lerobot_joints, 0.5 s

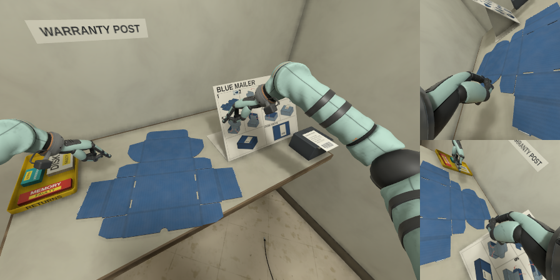R joints 72 57 -36 87 108 -87 23, 610 -199 199, 0 5 -100, 75 66 3, 0, tips 27 66 80, 24 90 104, 4 33 55. L joints 61 64 -42 81 110 -69 0, 612 278 92, 0 -5 -100, -74 67 -3, 0, tips 27 -66 79, 24 -89 104, 4 -34 54. Torso joints 207. Base. Head -10 30. Camera 173 -16 519, 75 -15 -64, -18 -98 3
{"right_j1.pos": 71.7, "right_j2.pos": 57.5, "right_j3.pos": -35.5, "right_j4.pos": 86.7, "right_j5.pos": 107.7, "right_j6.pos": -86.8, "right_j7.pos": 22.8, "right_grip.pos": 0, "right_thumb_x.pos": 27.3, "right_thumb_y.pos": 66.4, "right_thumb_z.pos": 79.7, "right_index_x.pos": 23.6, "right_index_y.pos": 90.1, "right_index_z.pos": 103.8, "right_middle_x.pos": 4.3, "right_middle_y.pos": 33.4, "right_middle_z.pos": 55.1, "left_j1.pos": 61.1, "left_j2.pos": 63.8, "left_j3.pos": -42.2, "left_j4.pos": 81.5, "left_j5.pos": 109.6, "left_j6.pos": -68.6, "left_j7.pos": 0.3, "left_grip.pos": 0, "left_thumb_x.pos": 27.3, "left_thumb_y.pos": -65.9, "left_thumb_z.pos": 79.1, "left_index_x.pos": 23.6, "left_index_y.pos": -89.3, "left_index_z.pos": 104.2, "left_middle_x.pos": 4.4, "left_middle_y.pos": -34.0, "left_middle_z.pos": 53.6, "t1.pos": 207.5, "forward.pos": 0.0, "left.pos": 0.0, "turn_left.pos": 0.0, "pan.pos": -10.3, "tilt.pos": 30.0}

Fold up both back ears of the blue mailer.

{"right_j1.pos": 60.8, "right_j2.pos": 52.5, "right_j3.pos": -37.0, "right_j4.pos": 87.7, "right_j5.pos": 95.3, "right_j6.pos": -75.4, "right_j7.pos": 17.4, "right_grip.pos": 0, "right_thumb_x.pos": 27.8, "right_thumb_y.pos": 65.4, "right_thumb_z.pos": 79.1, "right_index_x.pos": 24.7, "right_index_y.pos": 92.8, "right_index_z.pos": 102.6, "right_middle_x.pos": 4.3, "right_middle_y.pos": 33.4, "right_middle_z.pos": 53.9, "left_j1.pos": 57.5, "left_j2.pos": 61.8, "left_j3.pos": -41.5, "left_j4.pos": 77.9, "left_j5.pos": 109.0, "left_j6.pos": -66.0, "left_j7.pos": -6.0, "left_grip.pos": 0, "left_thumb_x.pos": 27.1, "left_thumb_y.pos": -65.9, "left_thumb_z.pos": 79.0, "left_index_x.pos": 24.1, "left_index_y.pos": -92.8, "left_index_z.pos": 102.1, "left_middle_x.pos": 4.4, "left_middle_y.pos": -34.2, "left_middle_z.pos": 53.7, "t1.pos": 207.4, "forward.pos": 0.1, "left.pos": 0.2, "turn_left.pos": 0.0, "pan.pos": -10.3, "tilt.pos": 30.0}
